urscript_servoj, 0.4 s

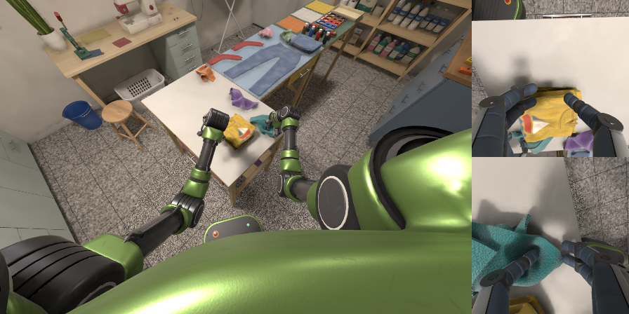R joints 21 16 83 26 -69 137, 601 -374 841, 0 0 -100, -95 -32 0, 35, tips 0 -27 146, 12 25 147, -12 25 146. L joints -33 20 96 -32 -85 -126, 580 -38 956, 10 -9 -99, 91 41 5, 41, tips 0 29 145, 12 -28 146, -12 -28 147. Torso joints 656. Base. Head -14 63. Camera 95 -17 1641, 44 -11 -89, -25 -97 0
servoj([0.3703, 0.2799, 1.4543, 0.4624, -1.1980, 2.3896]) # right
rq_move(185) # right
set_thumb([0.000, -0.027, 0.146]) # right
set_index([0.012, 0.025, 0.147]) # right
set_middle([-0.012, 0.025, 0.146]) # right
servoj([-0.5747, 0.3496, 1.6741, -0.5508, -1.4775, -2.2078]) # left
rq_move(173) # left
set_thumb([0.000, 0.029, 0.145]) # left
set_index([0.012, -0.028, 0.146]) # left
set_middle([-0.012, -0.028, 0.147]) # left
set_torso([0.656])
set_base([0.000, 0.000, 0.0000])
set_head([-0.2507, 1.0997])

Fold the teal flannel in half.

servoj([0.3698, 0.2794, 1.4457, 0.4639, -1.1888, 2.3856]) # right
set_index([0.012, 0.026, 0.147]) # right
set_index([0.012, -0.028, 0.147]) # left
set_middle([-0.012, -0.029, 0.147]) # left
set_base([0.000, 0.000, -0.0003])
